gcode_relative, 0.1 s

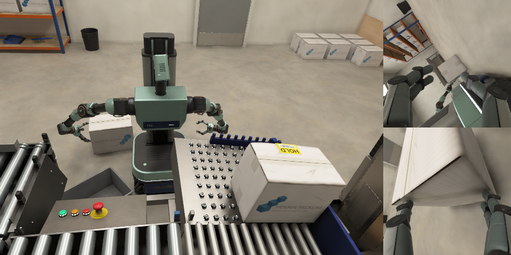R -299 -580 201, -56 55 -62, 77 6 -64, 126, tips 0 -76 146, 12 75 146, -12 74 146. L -333 342 184, -43 -87 -23, 62 -10 -78, 52, tips 0 35 145, 12 -34 147, -12 -34 147. Camera 1452 -63 1613, -77 15 -62, 14 99 7

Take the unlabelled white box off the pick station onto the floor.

T1 G91 G1 X-8.1 Y14.4 Z-0.3 A0.9 B0.1 C-1.8 S126.1
T2 G91 G1 X0.0 Y0.0 Z0.0 A0.0 B0.0 C0.0 S52.5
